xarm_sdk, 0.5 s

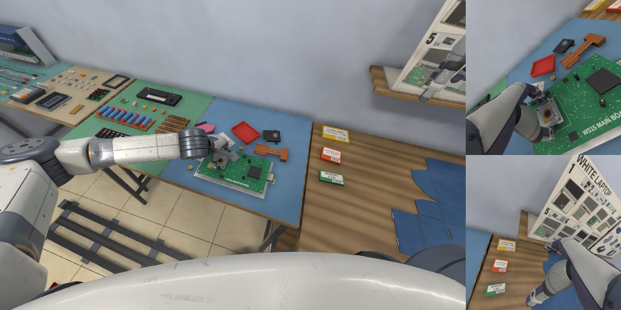R 410 -450 366, 0 0 -100, 62 -79 0, 96, tips 15 -12 123, 21 106 124, 4 106 125, -13 107 122, -28 104 102. L 488 11 44, 0 1 -100, -91 42 0, 55, tips 15 -11 124, 24 -81 125, 6 -81 125, -10 -40 65, -21 -39 59. Base. Head -5 54. Camera 123 -6 563, 59 -5 -81, -9 -100 0
right.set_servo_cartesian([410.3, -449.8, 366.4, -180.0, -0.1, 38.2])
right.set_gripper_position(850)
right.move_thumb(15.0, -12.0, 123.1)
right.move_index(21.1, 105.6, 124.2)
right.move_middle(4.0, 106.3, 125.3)
right.move_ring(-12.5, 106.7, 121.6)
right.move_little(-28.1, 104.4, 102.2)
left.set_servo_cartesian([487.8, 10.9, 43.7, 180.0, 0.3, -115.1])
left.set_gripper_position(486)
left.move_thumb(15.0, -11.2, 124.4)
left.move_index(24.0, -81.0, 125.3)
left.move_middle(6.1, -81.0, 125.3)
left.move_ring(-9.5, -40.0, 65.2)
left.move_little(-21.1, -38.7, 58.8)
base.move(0.0, 0.0, 0.0)
head.move(-5.1, 53.9)

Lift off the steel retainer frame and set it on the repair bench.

left.set_servo_cartesian([487.5, 10.0, 62.3, 180.0, 0.3, -115.1])
left.set_gripper_position(338)
left.move_thumb(16.2, -27.4, 122.5)
left.move_index(23.6, -72.1, 124.5)
left.move_middle(6.0, -73.6, 123.8)
left.move_ring(-9.5, -39.9, 60.1)
left.move_little(-19.9, -39.7, 54.3)
base.move(0.1, 0.1, 0.0)
